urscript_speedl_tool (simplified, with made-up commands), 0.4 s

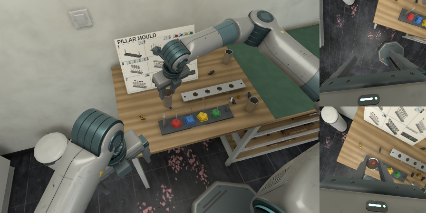R -3 666 508, -12 98 18, 85 0 52, 42. L -121 567 154, 0 100 0, 79 0 62, 128. Base. Camera 897, -4 83 55, 100 5 0

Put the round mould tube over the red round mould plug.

right: speedl(in_tool([-0.065, 0.036, 0.014, -0.01, 0.00, 0.04]), a=5)
right: rq_move(191)
left: speedl(in_tool([0.000, 0.000, 0.000, 0.00, 0.00, 0.00]), a=5)
left: rq_move(0)
set_base([0.000, 0.000, 0.000])
